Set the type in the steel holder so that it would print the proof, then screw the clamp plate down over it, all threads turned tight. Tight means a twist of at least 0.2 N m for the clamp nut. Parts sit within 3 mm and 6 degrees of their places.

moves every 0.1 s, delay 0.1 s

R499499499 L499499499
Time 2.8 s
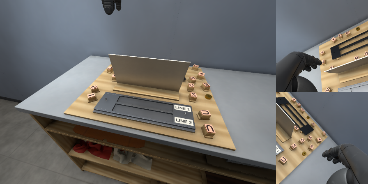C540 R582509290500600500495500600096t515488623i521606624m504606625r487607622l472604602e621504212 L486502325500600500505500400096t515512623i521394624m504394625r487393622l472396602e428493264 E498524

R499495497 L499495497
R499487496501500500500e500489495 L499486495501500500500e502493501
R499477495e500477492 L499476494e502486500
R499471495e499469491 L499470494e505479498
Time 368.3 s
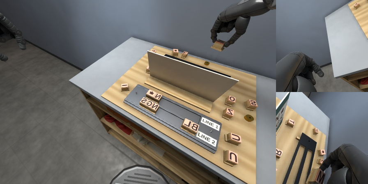C551 R566547343518597512439502579014t515528624i515568625m507545562r490543556l478542551e619519259 L410541319500600499472499404025t515481624i515425625m506457574r490460566l479461559e365540249 E507542

R456481471498518500500e482468500
R456485469497519500500e478468502
R456490468497520500500e475469504
R457496467497520501500e472471505
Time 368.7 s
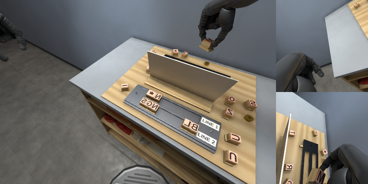C551 R548541330521598504462504592014t515528624i515568625m507545562r490543556l478542551e611506260 L410541320500600499472499404025t515481624i515425625m506457574r490460566l479461559e365540249 E507542

R457502466497521501500e469471505
R461512466497522500500
R464521468497523500500
R470532473496524500500
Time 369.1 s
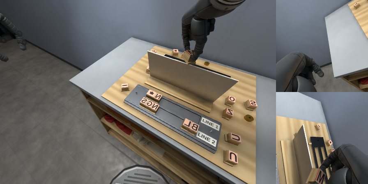C551 R533544318521598495487507599014t515528624i515568625m507545562r490543556l478542551e601498262 L410541319500600499472499404025t515481624i515425625m506457574r490460566l479461559e365540249 E507542

R477541479496525500500
R484549487496526499500e461494521
R490552496496526499500e462501524
R495551505496527498500
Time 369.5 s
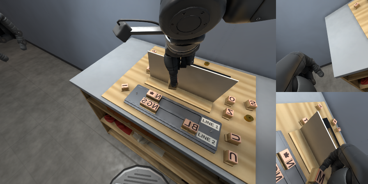C551 R524565310518597481528513595014t515528624i515568625m507545562r490543556l478542551e582493271 L410541320500600500472500404025t515481624i515425625m506457574r490460566l479461559e366540249 E507542

R499546511496525499500
R501537511497518499500
R501526508498510500500
R501512503500504500500
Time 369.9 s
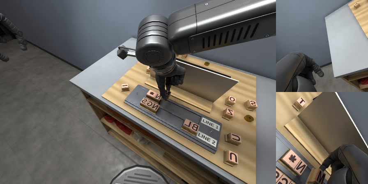C551 R523580313514595473551517584014t515528624i515568625m507545562r490543556l478542551e574499279 L411541320500600499472499404025t515481624i515425625m506457574r490460566l479461559e366540248 E507542

hold
hold
R500498499500500500500
hold
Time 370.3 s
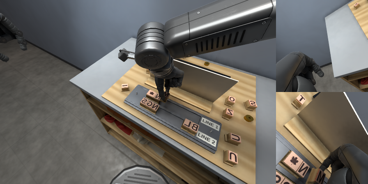C551 R523582314514595473553516583014t515528624i515568625m507545562r490543556l478542551e573500281 L411541320500600500472500404025t515481624i515425625m506457574r490460566l479461559e366540249 E507542

hold
R501505500
R501510500t500509498i502489497
R500513500
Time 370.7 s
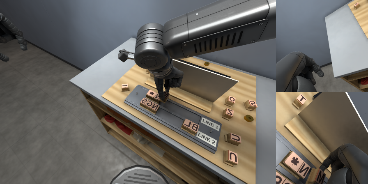C551 R523584314514595472553517583014t515527624i515568625m507545562r490543556l478542551e572501282 L411541320500600499472499404025t515481624i515425625m506457574r490460566l479461559e366540249 E507542

R500512500
R499510500e500511508
R499507500e503512508
R499504501e501509506
